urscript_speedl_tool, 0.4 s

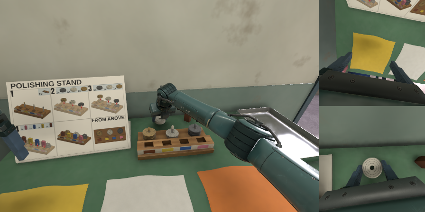R 2 429 584, -13 89 44, 95 -1 31, 54. L -365 259 214, 0 100 -1, 99 0 11, 110. Base. Head -6 31. Camera 468, 0 52 85, 100 0 0

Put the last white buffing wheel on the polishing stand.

speedl(in_tool([0.025, 0.010, -0.161, -0.02, -0.01, 0.04]), a=5) # right
rq_move(141) # right
speedl(in_tool([0.000, 0.000, 0.000, 0.00, 0.00, 0.00]), a=5) # left
rq_move(0) # left
set_base([0.000, 0.000, 0.000])
set_head([0.00, 0.00])
